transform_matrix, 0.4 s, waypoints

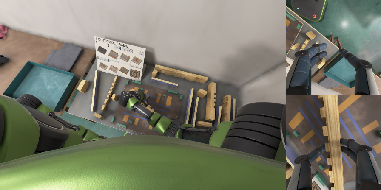R 361 -11 887, -7 -28 -96, -67 72 -16, 31, tips 0 -24 144, 12 23 146, -12 25 146. L 189 502 1113, 0 0 -100, -32 95 0, 33, tips 0 25 145, 12 -24 147, -12 -24 147. Base. Head 0 69. Camera 88 2 1778, 36 0 -93, 0 -100 0
right matrix: -0.735 -0.674 -0.074 0.361 -0.634 0.722 -0.279 -0.011 0.241 -0.158 -0.958 0.887; gripper: 0.031; thumb: 0.000 -0.024 0.144; index: 0.012 0.023 0.146; middle: -0.012 0.025 0.146
left matrix: -0.948 -0.318 -0.003 0.189 -0.318 0.948 -0.002 0.502 0.003 -0.001 -1.000 1.113; gripper: 0.033; thumb: 0.000 0.025 0.145; index: 0.012 -0.024 0.147; middle: -0.012 -0.024 0.147
base: 0.000 0.000 0.000
head: -0.002 1.201

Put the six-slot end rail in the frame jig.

right matrix: -0.735 -0.674 -0.073 0.361 -0.635 0.723 -0.273 -0.011 0.237 -0.154 -0.959 0.876; gripper: 0.016; thumb: 0.000 -0.002 0.136; index: 0.012 0.004 0.139; middle: -0.012 0.005 0.140
left matrix: -0.948 -0.318 -0.002 0.189 -0.318 0.948 -0.001 0.502 0.002 0.000 -1.000 1.113; thumb: 0.000 0.026 0.146
